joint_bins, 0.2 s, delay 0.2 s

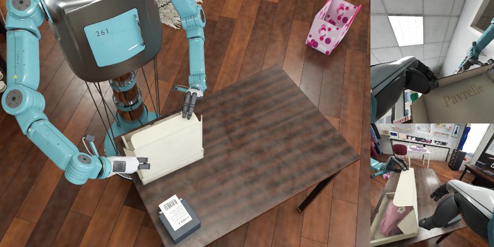R joints 67 28 -68 52 112 -71 -34, 522 -138 299, -42 28 -86, 58 82 -1, 66, tips 15 7 124, 21 88 126, 4 88 125. L joints 1 25 -31 85 10 43 23, 443 106 278, 72 -66 -19, -26 0 -97, 0, tips 17 -44 123, 22 -56 126, 4 -58 127. Torso joints 500. Base. Camera 1041 -193 1334, -46 23 -86, 48 88 -2

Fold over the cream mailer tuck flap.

128 128 128 128 128 128 128 178 128 128 128 128 128 128 128 128 128 128 128 128 127 128 128 128 0 129 128 128 128 128 128 128 128 128 128 128 128 128
